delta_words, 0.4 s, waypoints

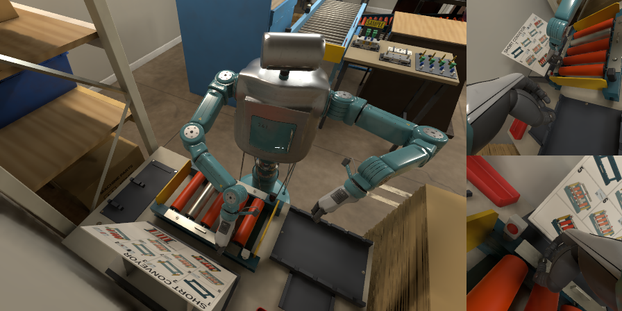R -21 868 296, -1 100 -2, -47 -2 -88, 6, tips 18 32 105, 18 62 107, 7 45 71. L 304 694 340, -1 100 0, 89 1 45, 20, tips 15 -29 125, 21 -64 125, 4 -64 125. Base. Camera 941, 1 76 65, 100 -1 0

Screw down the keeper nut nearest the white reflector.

R right 0 tipaway 0 close 4t488502500i510496500m500500500 Lt500500500i500500500m500500500 B500500500
